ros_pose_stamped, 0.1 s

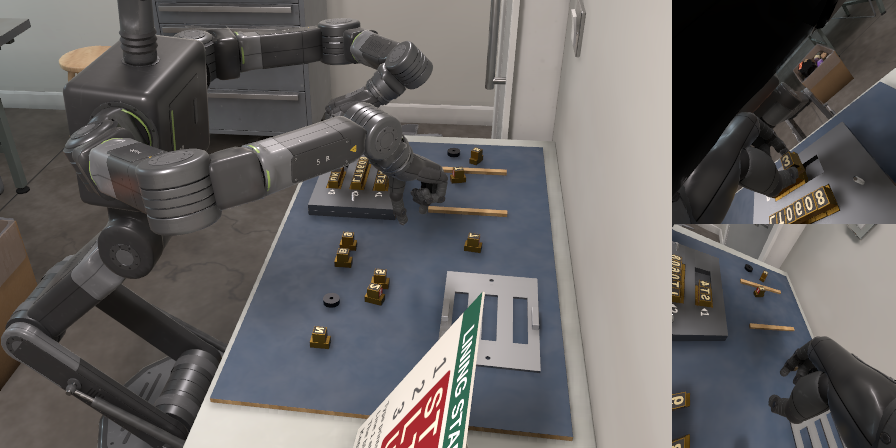R 545 -146 986, 0 0 -100, 65 76 0, 17, tips 15 24 125, 15 70 126, 6 43 74, -10 40 66, -21 39 59. L 368 122 964, -19 -16 -97, 98 1 -20, 8, tips 16 -30 124, 16 -60 125, 7 -45 63, -10 -43 56, -22 -41 50. Base. Camera 639 -1216 1670, -18 82 -55, 98 18 -5
right_pose: {position: {x: 0.5453, y: -0.1461, z: 0.9863}, orientation: {x: -0.344, y: -0.939, z: -0.002, w: 0.002}}
right_gripper: {position: 0.0170}
right_thumb: {thumb_x: 0.0154, thumb_y: 0.0244, thumb_z: 0.1245}
right_index: {index_x: 0.0150, index_y: 0.0698, index_z: 0.1256}
right_middle: {middle_x: 0.0061, middle_y: 0.0430, middle_z: 0.0741}
right_ring: {ring_x: -0.0100, ring_y: 0.0404, ring_z: 0.0658}
right_little: {little_x: -0.0215, little_y: 0.0388, little_z: 0.0594}
left_pose: {position: {x: 0.3677, y: 0.1221, z: 0.9642}, orientation: {x: -0.692, y: -0.711, z: 0.125, w: 0.013}}
left_gripper: {position: 0.0079}
left_thumb: {thumb_x: 0.0161, thumb_y: -0.0296, thumb_z: 0.1243}
left_index: {index_x: 0.0157, index_y: -0.0596, index_z: 0.1255}
left_middle: {middle_x: 0.0068, middle_y: -0.0454, middle_z: 0.0628}
left_ring: {ring_x: -0.0099, ring_y: -0.0428, ring_z: 0.0555}
left_little: {little_x: -0.0218, little_y: -0.0415, little_z: 0.0505}
base: {forward: 0.0000, left: 0.0000, turn_left: 0.000}

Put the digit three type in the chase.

right_gripper: {position: 0.0168}
right_thumb: {thumb_x: 0.0153, thumb_y: 0.0245, thumb_z: 0.1245}
right_index: {index_x: 0.0148, index_y: 0.0701, index_z: 0.1252}
right_middle: {middle_x: 0.0057, middle_y: 0.0433, middle_z: 0.0742}
right_ring: {ring_x: -0.0101, ring_y: 0.0403, ring_z: 0.0651}
right_little: {little_x: -0.0213, little_y: 0.0387, little_z: 0.0593}
left_pose: {position: {x: 0.3685, y: 0.1228, z: 0.9643}, orientation: {x: -0.697, y: -0.706, z: 0.126, w: 0.012}}
left_gripper: {position: 0.0000}
left_thumb: {thumb_x: 0.0178, thumb_y: -0.0426, thumb_z: 0.1203}
left_index: {index_x: 0.0176, index_y: -0.0477, index_z: 0.1215}
left_middle: {middle_x: 0.0068, middle_y: -0.0446, middle_z: 0.0635}
left_ring: {ring_x: -0.0100, ring_y: -0.0430, ring_z: 0.0552}
left_little: {little_x: -0.0214, little_y: -0.0415, little_z: 0.0505}
